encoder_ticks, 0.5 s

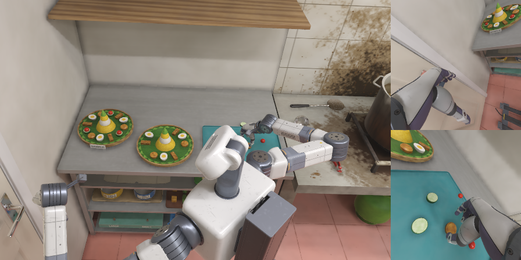R joints 86 120 -103 122 67 -40 26, 330 -550 56, 0 0 -100, 97 -25 0, 33, tips 15 14 124, 15 80 126, 6 43 74, -10 40 66, -21 39 60. L joints 42 68 -10 117 68 -96 29, 491 386 245, 0 0 -100, -100 0 0, 96, tips 15 12 123, 21 -106 124, 4 -106 125, -13 -107 122, -28 -104 102. Torso joints 630. Base. Camera -299 550 1268, 49 -54 -68, -72 -70 4
3023,3414,879,3430,2813,1591,2340,33,15,14,124,15,80,126,6,43,74,-10,40,66,-21,39,60,2526,2821,1933,3380,2826,957,2377,96,15,12,123,21,-106,124,4,-106,125,-13,-107,122,-28,-104,102,630,0,0,2048

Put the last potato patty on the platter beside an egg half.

3013,3425,881,3408,2847,1611,2295,33,15,14,124,15,81,126,6,43,74,-10,41,66,-22,40,59,2526,2821,1933,3380,2825,957,2377,96,15,12,123,21,-106,124,4,-106,125,-13,-107,122,-28,-104,102,630,0,0,2048
